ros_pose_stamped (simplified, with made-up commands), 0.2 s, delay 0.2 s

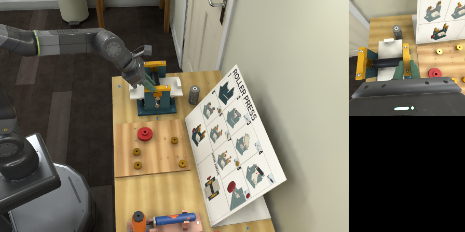R 576 -145 140, 52 -24 -82, -40 -92 1, 17. Base. Camera 198 -833 937, 37 52 -77, 85 -52 5
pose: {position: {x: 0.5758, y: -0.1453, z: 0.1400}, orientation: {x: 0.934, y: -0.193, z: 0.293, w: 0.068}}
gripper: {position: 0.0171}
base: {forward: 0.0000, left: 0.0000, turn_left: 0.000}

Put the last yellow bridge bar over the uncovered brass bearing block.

pose: {position: {x: 0.5751, y: -0.1451, z: 0.1395}, orientation: {x: 0.934, y: -0.193, z: 0.293, w: 0.068}}
gripper: {position: 0.0321}
